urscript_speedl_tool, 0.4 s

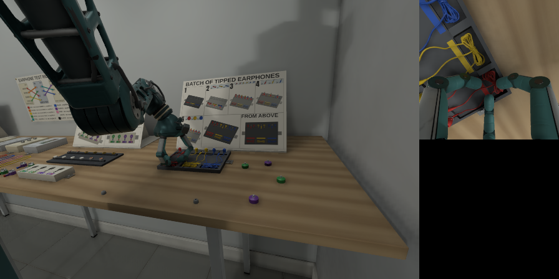R -148 246 566, -5 99 -14, -97 -8 -22, 30, tips 0 -23 136, 20 12 136, -20 11 136. Base. Camera 255, -3 30 95, 100 10 0

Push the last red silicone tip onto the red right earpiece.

speedl(in_tool([-0.004, 0.000, 0.001, 0.00, 0.01, -0.05]), a=5)
rq_move(204)
set_thumb([0.000, 0.000, 0.000])
set_index([0.000, 0.000, 0.000])
set_middle([0.000, 0.000, 0.000])
set_base([0.000, 0.000, 0.000])
